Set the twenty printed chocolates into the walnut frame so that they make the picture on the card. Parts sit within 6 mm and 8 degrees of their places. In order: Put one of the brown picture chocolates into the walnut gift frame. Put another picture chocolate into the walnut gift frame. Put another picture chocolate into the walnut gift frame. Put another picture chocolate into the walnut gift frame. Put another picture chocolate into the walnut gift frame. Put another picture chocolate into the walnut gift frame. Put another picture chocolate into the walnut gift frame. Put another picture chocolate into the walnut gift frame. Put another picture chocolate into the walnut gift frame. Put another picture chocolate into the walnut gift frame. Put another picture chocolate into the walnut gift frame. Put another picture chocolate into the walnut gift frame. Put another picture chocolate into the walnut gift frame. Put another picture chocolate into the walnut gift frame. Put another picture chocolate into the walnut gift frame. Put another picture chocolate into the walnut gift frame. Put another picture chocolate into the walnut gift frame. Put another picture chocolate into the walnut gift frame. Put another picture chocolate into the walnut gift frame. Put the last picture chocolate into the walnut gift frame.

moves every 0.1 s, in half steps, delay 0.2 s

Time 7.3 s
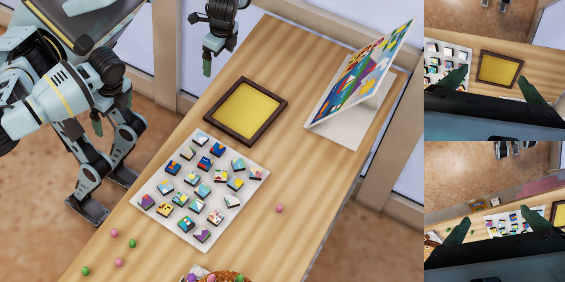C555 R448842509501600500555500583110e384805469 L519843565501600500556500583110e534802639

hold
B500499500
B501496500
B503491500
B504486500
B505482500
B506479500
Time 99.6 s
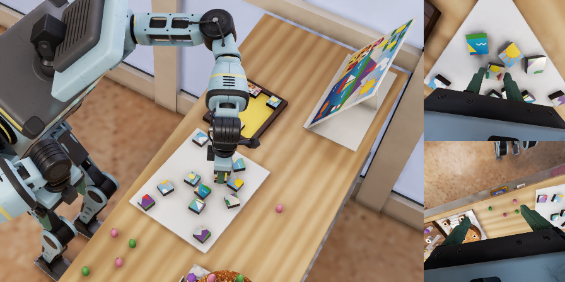C555 R424842440501600500556500583110e361806400 L523889498500600500495500400043e517819573

hold
hold
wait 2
L500490500
L502478504
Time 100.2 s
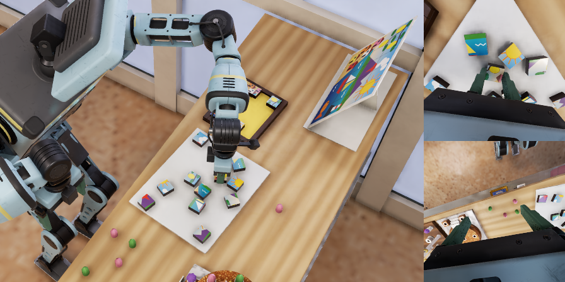C555 R424842440501600500556500583110e361806400 L523891498500600500495500400035e517820573

L510460520500502498500
L520450540500508500500
L534460572500526500500
L548480598500548500500e500498594
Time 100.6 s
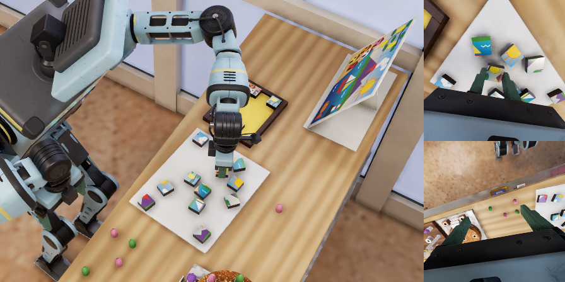C555 R424842440501600500556500583110e361806400 L524884500500600500493500400035e517818575

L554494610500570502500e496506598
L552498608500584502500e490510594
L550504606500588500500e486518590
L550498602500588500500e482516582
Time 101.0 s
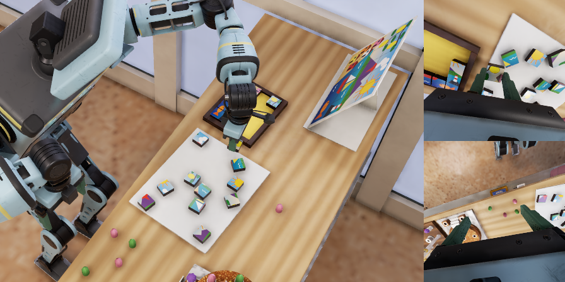C555 R424842440501600500556500583110e361805400 L534880522500600500454500411035e516817593

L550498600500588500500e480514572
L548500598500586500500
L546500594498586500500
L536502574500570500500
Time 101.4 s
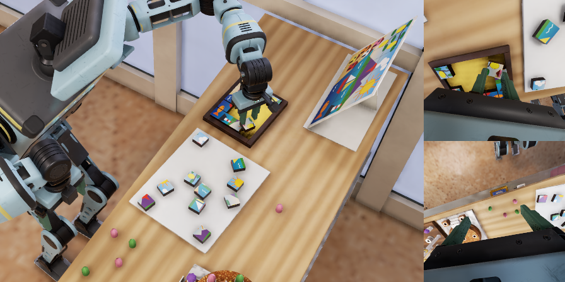C555 R424842440501600500556500583110e361806400 L544880544500600500409500458031e512821612

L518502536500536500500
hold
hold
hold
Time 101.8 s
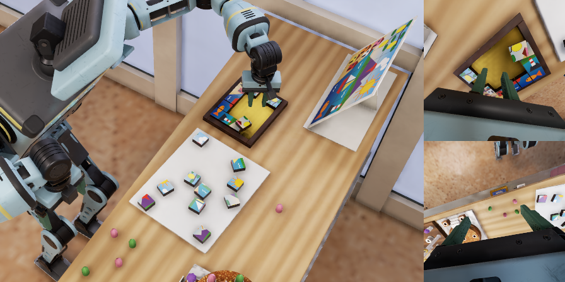C555 R424842440501600500556500583110e361806400 L550880557500600499400500497031e508824621

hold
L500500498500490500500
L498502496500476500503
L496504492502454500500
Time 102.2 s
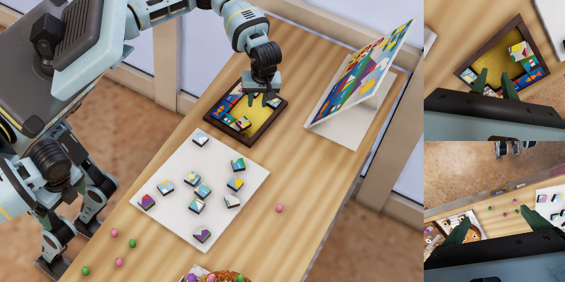C555 R424842440501600500556500583110e361806400 L550880557500600500400500496031e508824621

L494506488502432500500
L492508482500418500500
L490508480500412500503e504492488
L490508480500408500500
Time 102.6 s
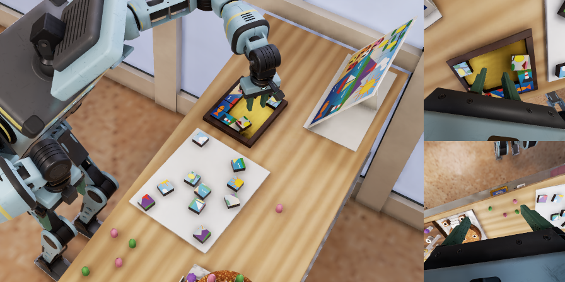C555 R424842440501600500556500583110e361806400 L549881554500600500410500457034e509824620

L490508480502408498500
L490510480502408500500
L492508480500408500504
L492508480500410500500
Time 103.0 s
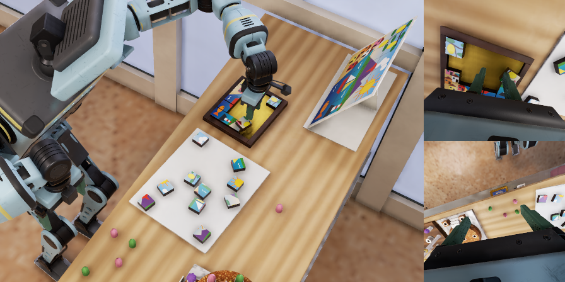C555 R424842440501600500556500583110e361806400 L547883550500600500457500410037e510823618

L492508482500412500500e504490486
L492506484500416500500e504492488
L494504488500426500500e502494492
L496504492502442500500e502502496
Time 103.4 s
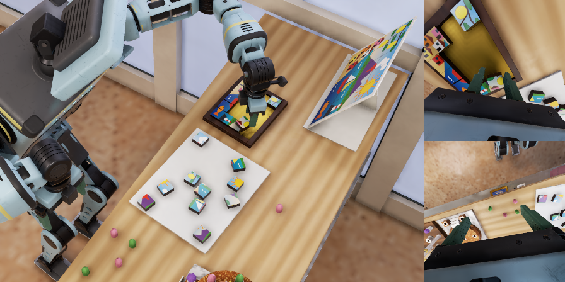C555 R424842440501600500556500583110e361806400 L546885546500600500523500403041e511823615

L498500494502458500503e502498494
L498502496500476500500
L498502498500490500500
hold
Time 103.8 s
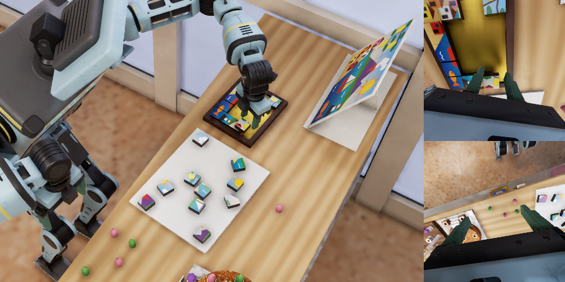C555 R424842440501600500556500583110e361806400 L545886544500600500559500419044e512822613

hold
hold
hold
hold
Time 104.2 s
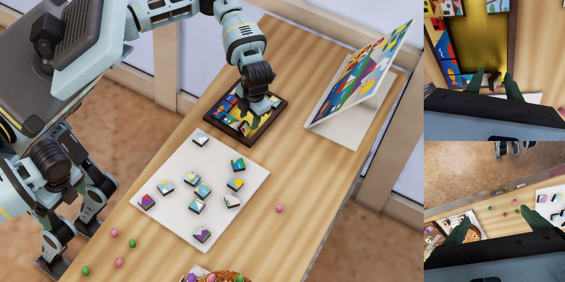C555 R424842440501600500556500583110e361806400 L545886544500600500561500421044e512822613

hold
hold
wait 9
L500480500
L500464500500502500505
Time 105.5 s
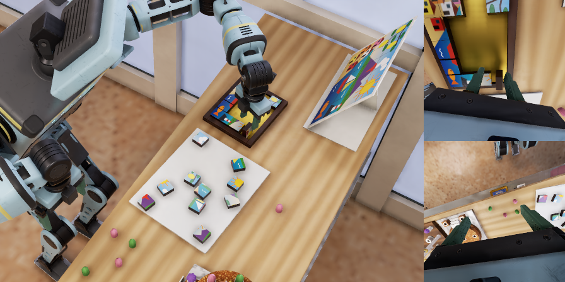C555 R424842440501600500556500583110e361806400 L545886544500600500561500421044e512822613

L502472496498510506500
L502490494500520512500
L504500490500530516500
L504498488500536518500
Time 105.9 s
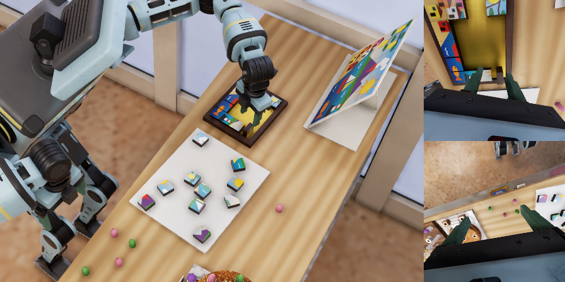C555 R424842440501600500556500583110e361806400 L545881544498600500558501419049e512821613

L502498488500538520500
L502498490500538520500
L504498490500538520500
L504498490500536518500
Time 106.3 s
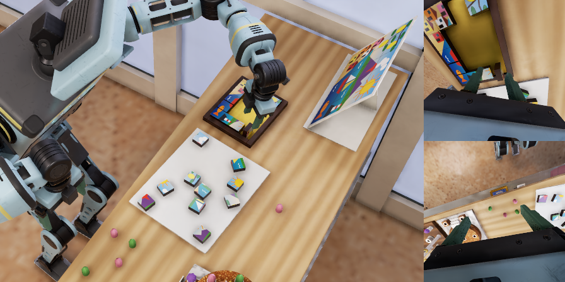C555 R424842440501600500556500583110e361806400 L545880541485599502535507407049e514821606

L504498492500532516500
L502498494500528514500
L502500494500526514500
L502502492500526514500
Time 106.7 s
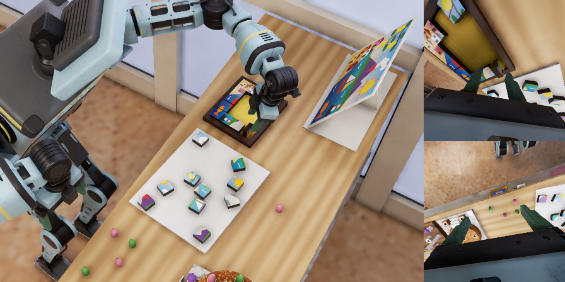C555 R424842440501600500556500583110e361806400 L546880539473596508508510401049e516823598

L502504492500530516500
L502504492500534518500
L502506490500538518500
L502506490500540520500e500504440
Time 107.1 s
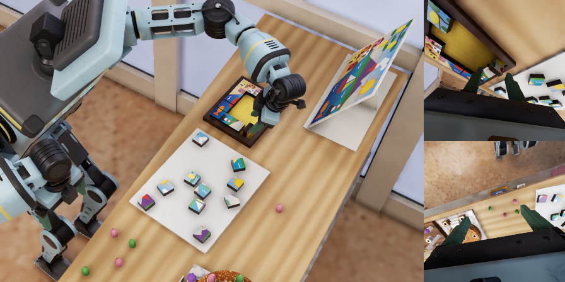C555 R424842440501600500556500583110e361806400 L547880538464592514486509402049e518824590

L502506490500538520500e498498436
L504504490500536518500e496504438
L504502492500532516500e494508446
L502504494500526514500
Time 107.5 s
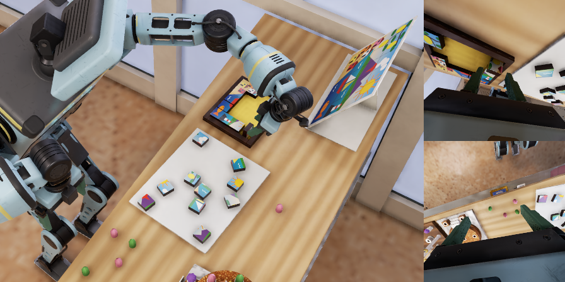C555 R424842440501600500556500583110e361806400 L547881536456586526457505410049e518826577

L502502498500516508500
L500502500
hold
L500500500
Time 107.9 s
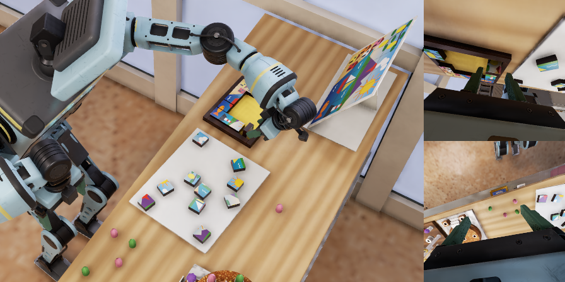C555 R424842440501600500556500583110e361806400 L548882535454582534440500420049e517828568

hold
hold
L494510504
L490520508
L488524512
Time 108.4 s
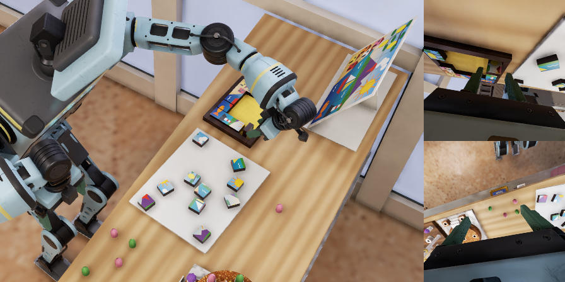C555 R424842440501600500556500583110e361806400 L548882535454582534440500420049e517827568

L488522510
L490516508
L496510504500500500482
L498504502
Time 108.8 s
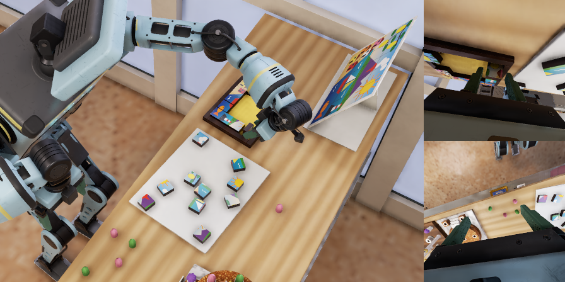C555 R424842440501600500556500583110e361806400 L545886537454582534440500420049e518829572

hold
hold
hold
L500488502498500496500
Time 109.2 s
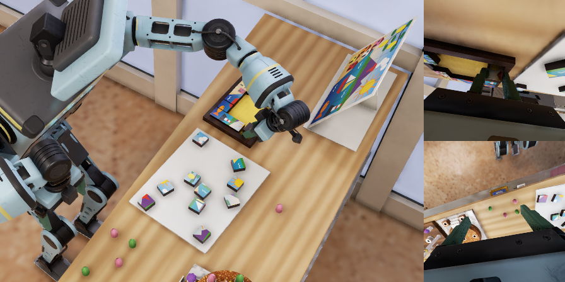C555 R424842440501600500556500583110e361806400 L545888537454582534440500420035e518829574

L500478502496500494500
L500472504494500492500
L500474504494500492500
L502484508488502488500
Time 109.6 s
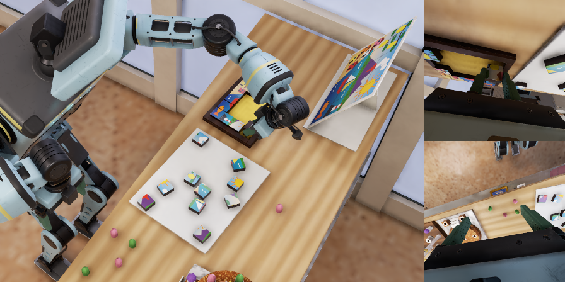C555 R424842440501600500556500583110e361806400 L545885538457584533440500420035e518827576

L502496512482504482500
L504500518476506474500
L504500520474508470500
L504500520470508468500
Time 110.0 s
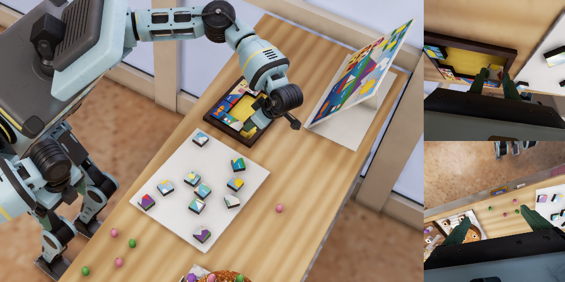C555 R424842440501600500556500583110e361806400 L545882540468591524438499422036e518823586

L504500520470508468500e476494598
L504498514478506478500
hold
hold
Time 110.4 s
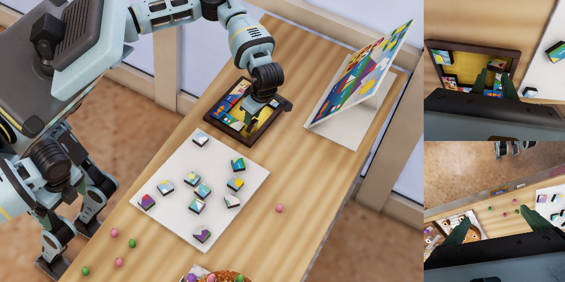C555 R424842440501600500556499583110e361806400 L546882544492600506433499426031e514821606

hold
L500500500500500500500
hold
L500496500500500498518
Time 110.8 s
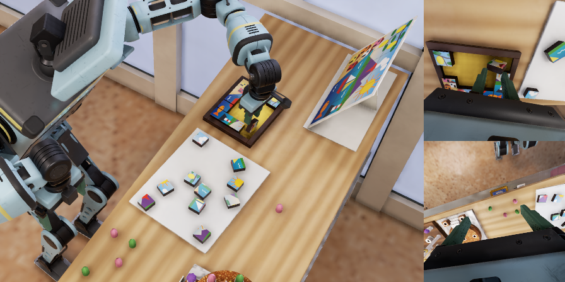C555 R424842440501600500556500583110e361806400 L546882544493600504433498426031e513821610

L500490500498500496500
L502484500496500496500
L502480500496500494500
L502480500498500494500
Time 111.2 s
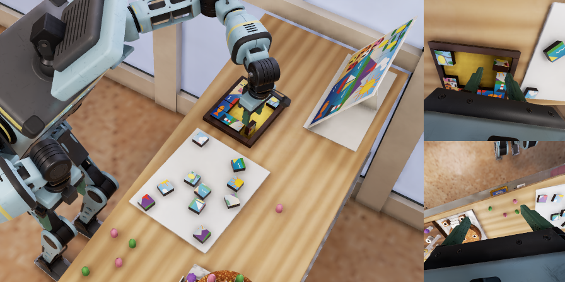C555 R424842440501600500556500583110e361806400 L546880544495600503433499426049e513821610

L502482498498500494500
L502486498498500496500
hold
hold
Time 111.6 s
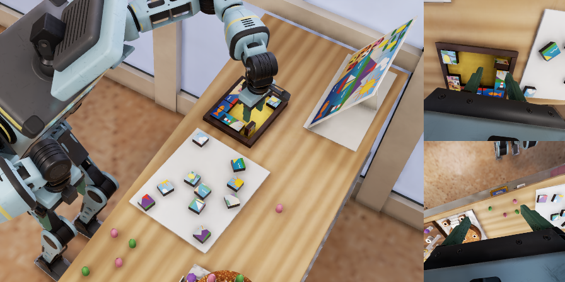C555 R424842440501600500556500583110e361806400 L546876544500600501432500426049e512820612

hold
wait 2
L500504496506498508500
L502510490514498516500
L506514486520498522500
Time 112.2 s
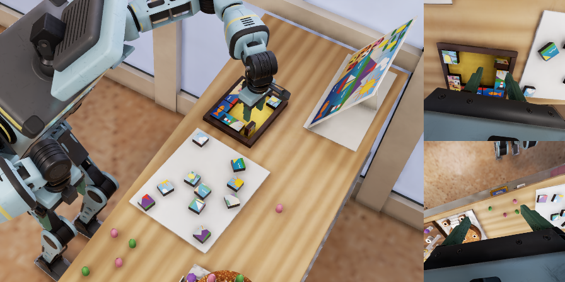C555 R424842440501600500556500583110e361806400 L546876544499600501433500426049e512820612

L508514484522496526500
L506512484524494528500
L506512484526496528500
L506512484526496528500
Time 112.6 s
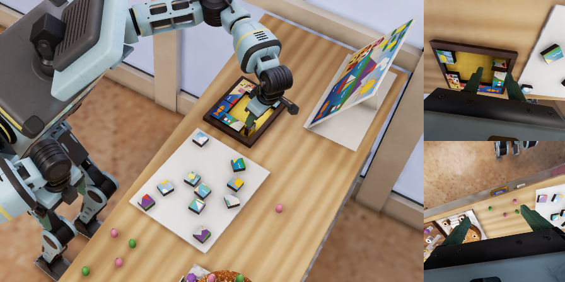C555 R424842440501600500556500583110e361806400 L548879541481597515435499424049e516820599

L506512484524496526500
L506512484520496522500
L506508488516496518500e494524416
L502504494510498510500e494510448
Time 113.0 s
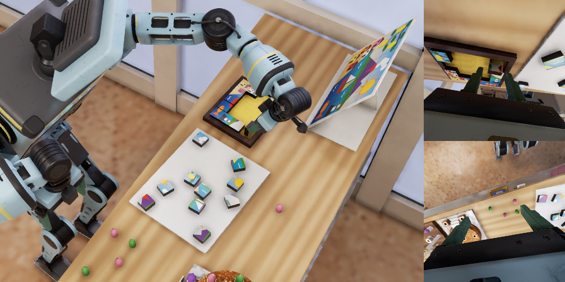C555 R424842440501600500556500583110e361806400 L549881537461587531437500422049e518824578

hold
hold
hold
hold
